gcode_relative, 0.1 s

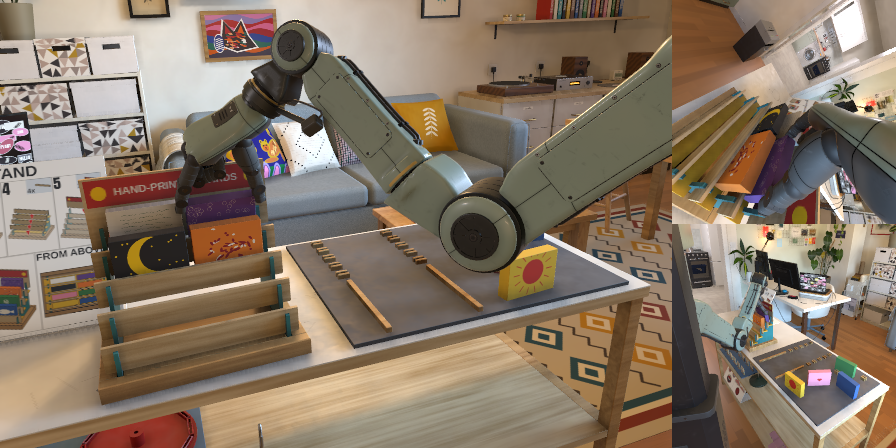R 709 -302 224, 18 -36 -91, 91 42 2, 73, tips 19 -7 149, 20 115 151, 8 54 76, -14 51 67. Base. Camera 463 467 469, 8 -93 -35, -100 -7 -4

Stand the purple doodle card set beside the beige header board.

G91 G1 X0.0 Y0.0 Z0.0 A0.0 B0.0 C0.0 S57.7
